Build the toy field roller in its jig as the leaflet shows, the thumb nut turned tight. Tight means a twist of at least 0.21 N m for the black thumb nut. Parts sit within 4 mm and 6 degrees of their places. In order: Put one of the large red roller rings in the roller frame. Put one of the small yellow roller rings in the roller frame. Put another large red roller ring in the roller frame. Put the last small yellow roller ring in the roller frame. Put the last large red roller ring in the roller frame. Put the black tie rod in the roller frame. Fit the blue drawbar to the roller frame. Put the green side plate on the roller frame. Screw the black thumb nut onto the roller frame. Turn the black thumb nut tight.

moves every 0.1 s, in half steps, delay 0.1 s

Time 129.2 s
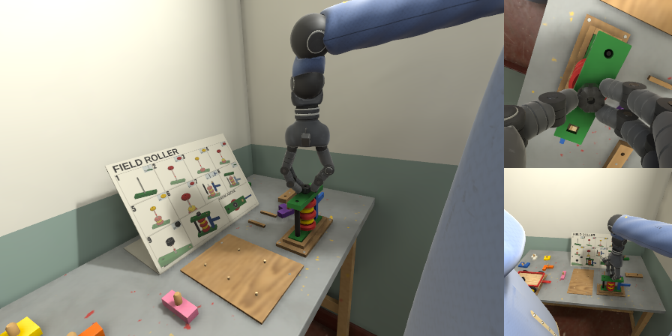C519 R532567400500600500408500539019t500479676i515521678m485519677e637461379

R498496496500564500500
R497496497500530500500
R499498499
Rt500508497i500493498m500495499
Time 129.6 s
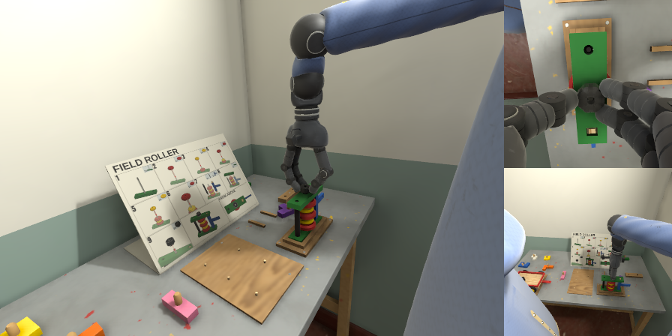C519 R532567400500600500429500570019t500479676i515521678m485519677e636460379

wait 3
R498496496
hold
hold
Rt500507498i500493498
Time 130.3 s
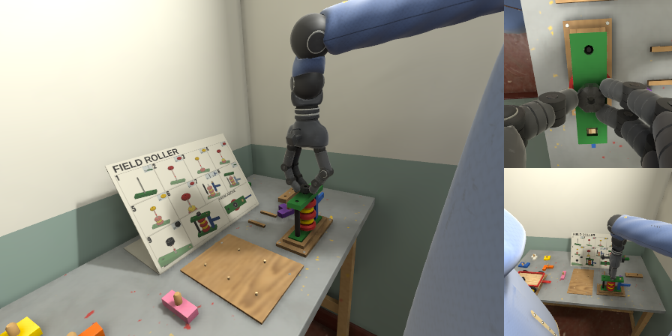C519 R532567399500600500429500570019t500479676i515522678m485520678e637460379

R499498499500498500500t500504499i500497499m500498499e497486494
Rt500499500i500501500m500501500e495478490
R498496496500498500500t500499500i500502500m500502500
R500496497500496500500t500497500i500503500m500503500
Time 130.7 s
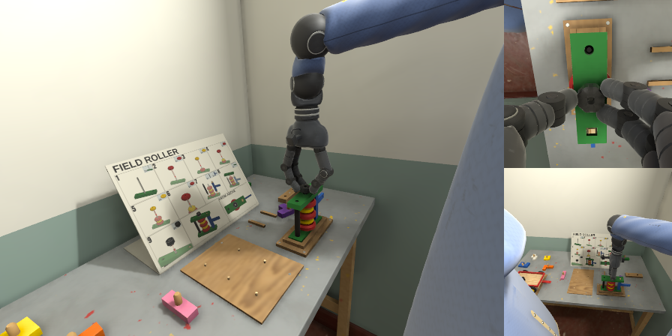C519 R532567399500600500428500569022t500478677i515523678m485521678e636457378

R499498499500486500500t500496500i500504500m500504500e495482493
R497498500500468500500t500493500i500505500m500506500e494488495
R499498499500440500500m500506500
R500500500500418500500m500504500
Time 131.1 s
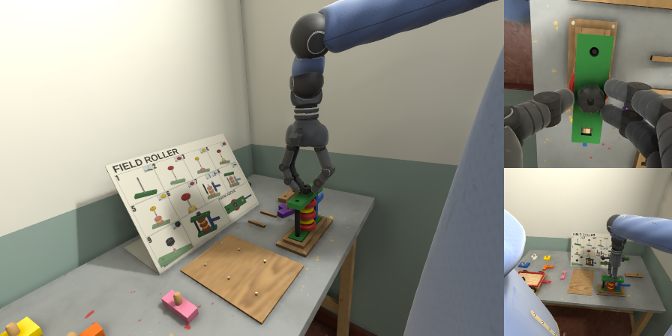C519 R532566399500600500417500555032t500472677i515527678m485526678e635455377

R500498500500406500500
R499498499500402500500e489466485
R499498499500400500500
R499496499500400500500
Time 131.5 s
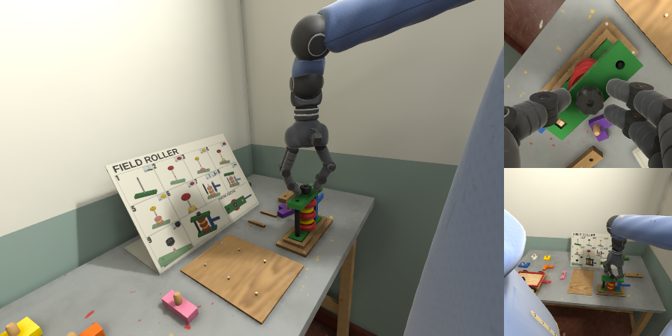C519 R532567400500600500401500487036t500470677i515529678m485529678e633449374

R500498500500400500500e488468481
R499498501500400500500
R499498499499400501500e485464478
R499498499499400501500
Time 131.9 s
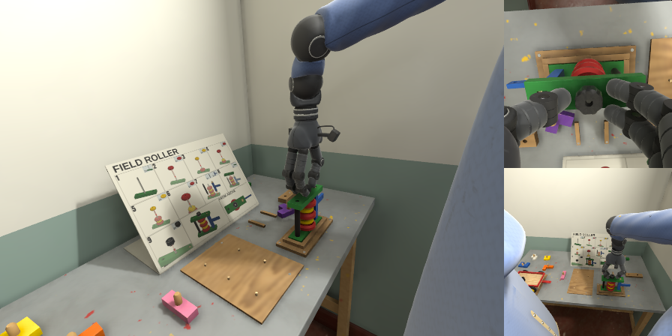C519 R532567400501600500437500423036t500470677i515529678m485529678e630442370

R499498499500400500500
R499498499501398501500e481466477
R497496497500398503500
R497496497500400500500e478466474
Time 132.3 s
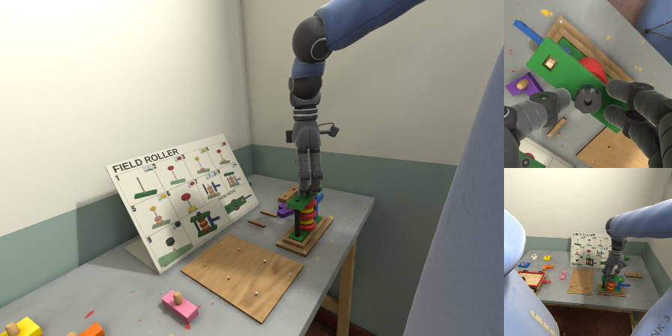C519 R532567400500600500508500400036t500470677i515529678m485529678e626433364

R499498499500400500500
R497498497500398500500e473464470
R499498499499396501500
R499498499499394501500e470466467
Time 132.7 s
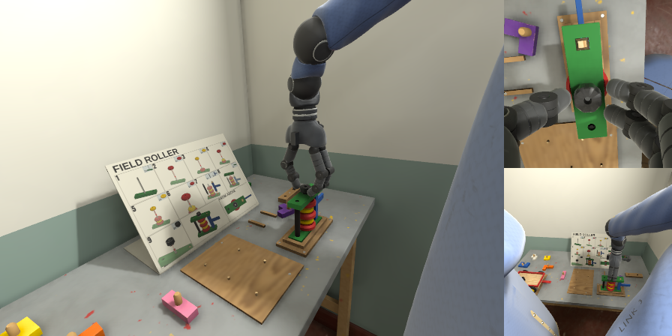C519 R531567400501600500575499434036t500470677i515529678m485529678e620425358

R500498497500398503500
R498498496501406501500
R501498496500414500500e490492491
R500498497499416501500e509506508
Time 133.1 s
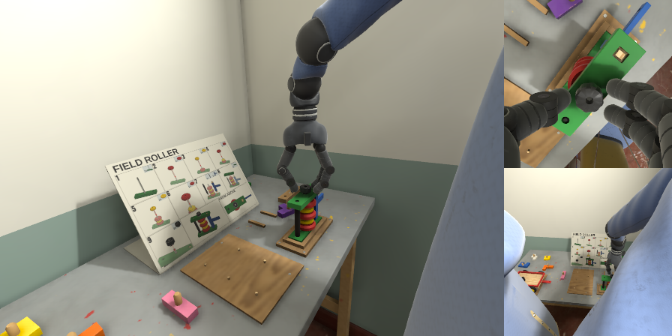C519 R531567400501600500600499502036t500470677i515529678m485529678e613418351

R501498499499416501500e506504505
R500498497500416500500e504504504
R500498494500416500500e500502500
R500496497500416500500e506504505
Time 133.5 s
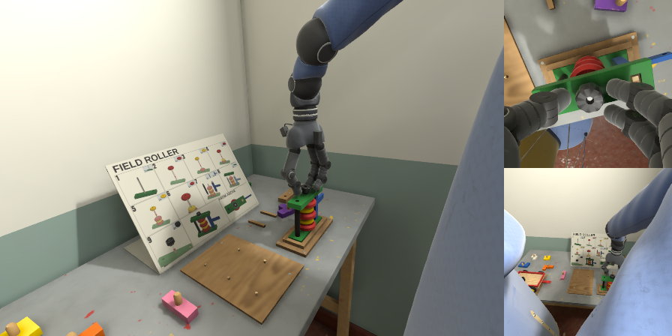C519 R531567399500600500579500561036t500470677i515529678m485529678e613418351

R500496497500416500500
R500498497500416500500e503504506
R500498497500426500500
R501498499500458500500
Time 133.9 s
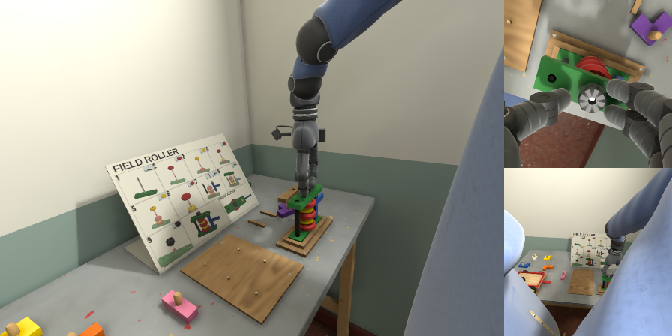C519 R531566399500600500528500596036t500470677i515529678m485529678e613418351

hold
hold
R500498500
hold
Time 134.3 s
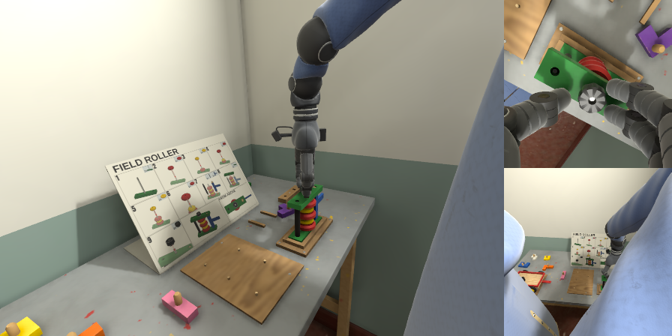C519 R531566399500600500517500599036t500470677i515529678m485529678e612417350

hold
hold
R501498499
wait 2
R499498499t500502500i500498500m500499500
Rt500506500i500494500m500495500
hold
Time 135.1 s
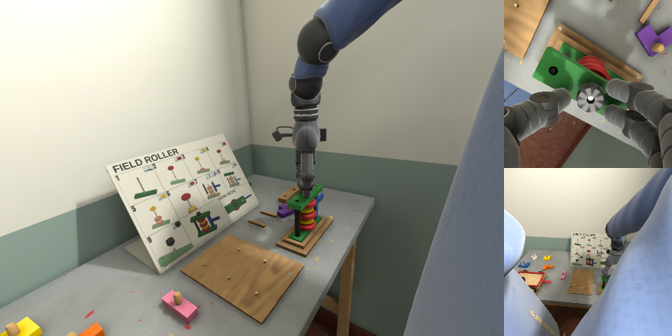C519 R532567399500600500517500598036t500470677i515528678m485529678e613417350

Rt500505500i500494500m500495500
Rt500505500i500494500m500495500
Rt500505500i500494500m500495500
Rt500501500i500499499m500495500
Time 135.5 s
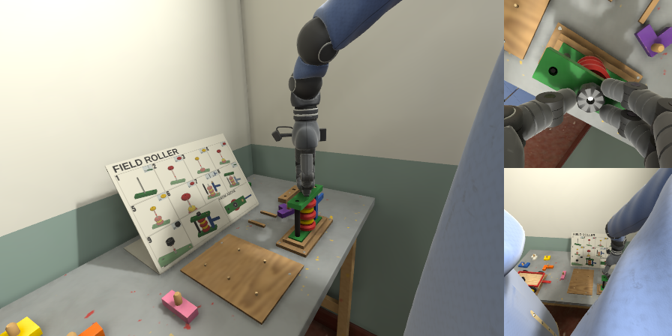C519 R532567399500600500517500598024t500477677i515523679m485523678e613417350

Rm500495500
Rt500503499i500496499m500499500
Rt500508497i500492498m500497498
Rt500511496i500490497m500495497
R499498499500530500500
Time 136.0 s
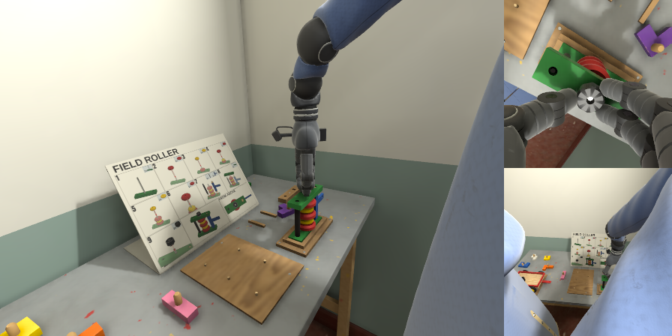C519 R532567399500600500517500598020t500478677i515522679m485520678e613417350

R499498499500572500500
R499498499500596500500t500510497m500494499
R499498499500604500500t500511496i500490497m500493498
R499498499500604500500t500513496i500489497m500492498
